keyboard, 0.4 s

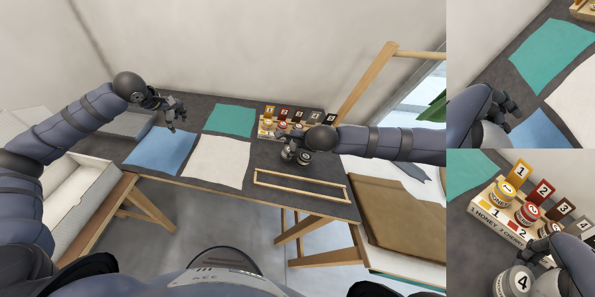R 269 471 387, 1 100 5, 23 -6 97, 39, tips 15 19 124, 24 72 125, 6 73 125, -10 40 59, -21 40 54. L -171 378 440, 0 100 0, -40 0 -92, 34, tips 15 -13 125, 15 -81 125, 6 -44 74, -10 -40 66, -22 -39 59. Base. Head 5 50. Camera 1391, 0 77 64, 100 0 0

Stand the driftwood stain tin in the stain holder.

R> d2 r54 w2 x15 ring -1 1 -1 little 0 1 -1
